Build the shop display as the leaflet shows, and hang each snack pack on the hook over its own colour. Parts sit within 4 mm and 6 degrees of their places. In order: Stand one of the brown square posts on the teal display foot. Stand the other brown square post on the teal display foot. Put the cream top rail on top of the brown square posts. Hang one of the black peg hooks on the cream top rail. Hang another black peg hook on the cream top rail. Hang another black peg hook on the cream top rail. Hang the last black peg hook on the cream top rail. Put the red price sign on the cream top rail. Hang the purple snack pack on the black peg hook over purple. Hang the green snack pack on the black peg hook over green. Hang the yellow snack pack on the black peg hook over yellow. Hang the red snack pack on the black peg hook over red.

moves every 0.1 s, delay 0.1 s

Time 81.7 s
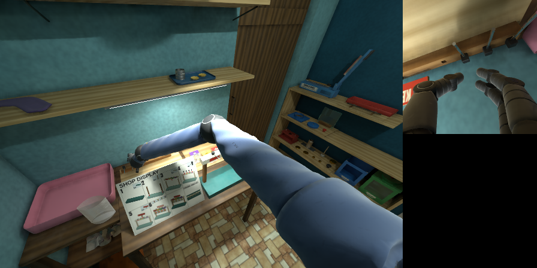C538 R384705440463561570408469478026t500475676i515523678m485523678e513591372 E489537

hold
hold
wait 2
R501499500
hold
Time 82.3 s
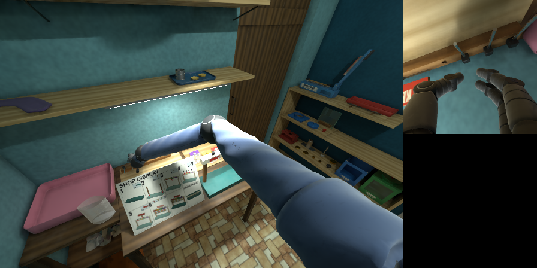C538 R384705440463561570408469478026t500475676i515523678m485523678e513591372 E489537

hold
hold
R500507498500499500500
R500516497
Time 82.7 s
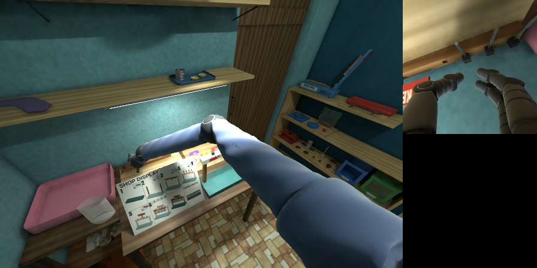C538 R384706441462561570408469478026t500475676i515523678m485523678e513592372 E489537

R500521497500499500500
R499518497
R500510498
hold
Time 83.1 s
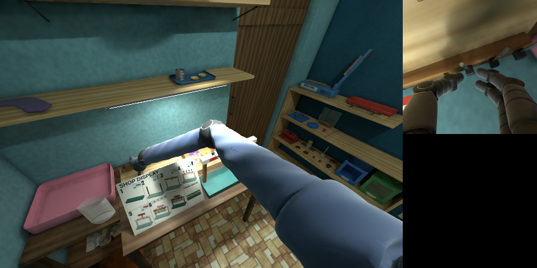C538 R385714440462561569408469477026t500475676i515523678m485523678e512597370 E489537

hold
hold
R500499500t500503500i500497500m500497500
R500499500499500500500t500507500i500494500m500494500e496500499
Rt500502500i500498500m500498500
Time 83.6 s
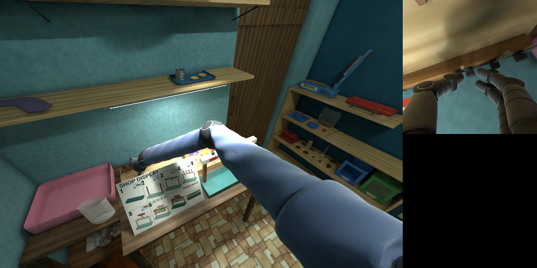C538 R385714440462561569408469477023t500477676i515522678m485522678e512597370 E489537

Rt500502500i500498500m500498500
Rt500504500i500496500m500496500
Rt500504500
Rt500504500i500496500m500496500
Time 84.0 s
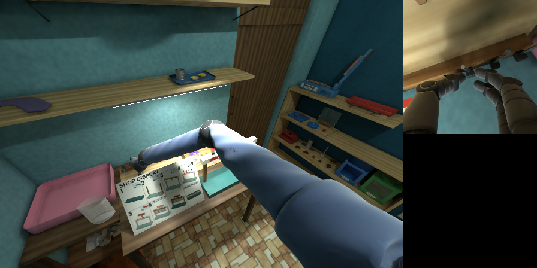C538 R385714440462562569408468477014t500481676i515518678m485518678e512596370 E489537

Rt500501500i500499500m500501500
Rt500504498i500497498m500498499
Rt500507497i500494497m500496498
Rt500508497i500492497m500494498
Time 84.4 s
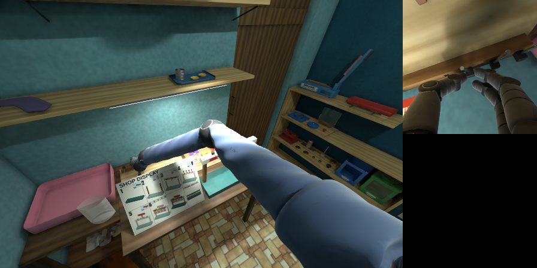C538 R385714440462562569408468477011t500483676i515518678m485516677e512596370 E489537

hold
Ri500491498
Ri500491497m500498500
R500492499t500506498i500490497
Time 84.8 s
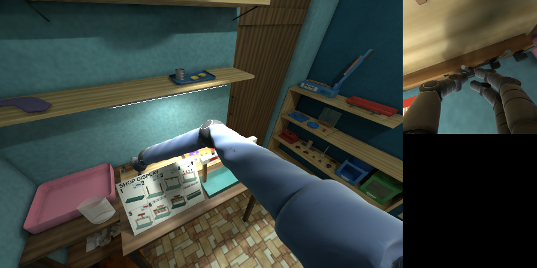C538 R385714440462562569408468477007t500485675i515518678m485511676e512596370 E489537

R500483499
R500477499
R500475499
R507473498e509483507
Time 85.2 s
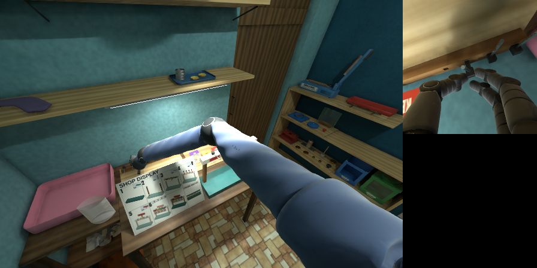C538 R385707440462562569408468477006t500485676i515518678m485509676e515592372 E489537

R517469498e518479510
R531464500e534475514
R543462499e547472516
R551462499e553471515
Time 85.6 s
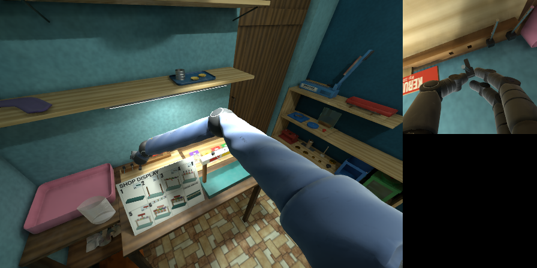C538 R395694440462562569408468477006t500485676i515518678m485509676e529581378 E489537

R554463499501500500500e555470512
R556465499e557471509
R556466499e556472505
R557469499e558475502
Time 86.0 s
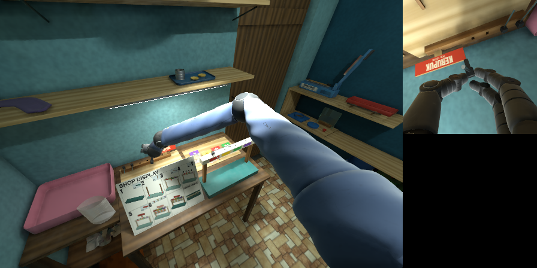C538 R417679439461561570408468477006t500485676i515518678m485509676e553567382 E489537

R557470498e558474500
R559472497500500500500e560476497
R559472496e561478492
R560475494e560479490
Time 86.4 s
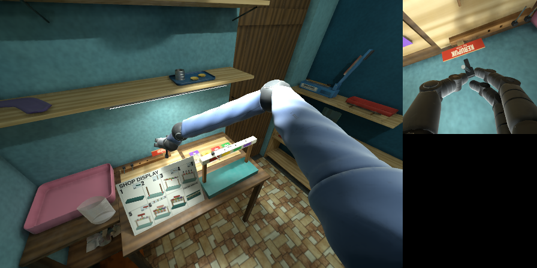C538 R442666439461560570408468476006t500485676i515518678m485509676e578557381 E489537

R560476493e560481487
R560478491500501500500t500507498i500489497m500499500e561483482
R561479489e561483479
R561481487e562486475
